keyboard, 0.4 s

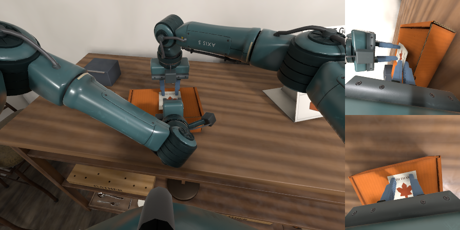R -9 355 470, -1 99 14, 100 0 6, 36. L -4 348 378, -6 37 93, 2 93 -37, 5. Base. Head -4 45. Camera 443, 0 71 71, 100 0 0

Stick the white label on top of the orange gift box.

R> f4 L> d1 r4 s20 z7
